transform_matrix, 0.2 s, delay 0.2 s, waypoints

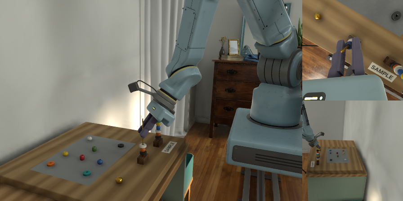R 406 276 877, 47 38 -80, 63 -78 0, 13. Base. Camera 135 881 1144, 36 -89 -26, -92 -38 1
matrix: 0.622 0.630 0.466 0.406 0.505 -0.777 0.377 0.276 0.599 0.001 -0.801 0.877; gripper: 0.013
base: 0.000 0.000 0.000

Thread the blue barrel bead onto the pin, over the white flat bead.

matrix: 0.615 0.641 0.458 0.406 0.516 -0.767 0.382 0.276 0.596 0.001 -0.803 0.856; gripper: 0.023
